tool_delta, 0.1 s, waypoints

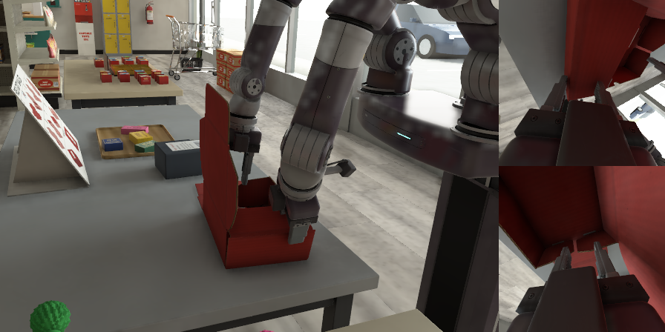R -24 390 980, -11 99 -3, -98 -12 -16, 46. L 96 386 751, 1 84 54, -22 -52 82, 54. Base. Camera 472, 1 34 94, 100 -4 0

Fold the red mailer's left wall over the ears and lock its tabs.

R500499508498501501499 L496511519516497498499 B500500500
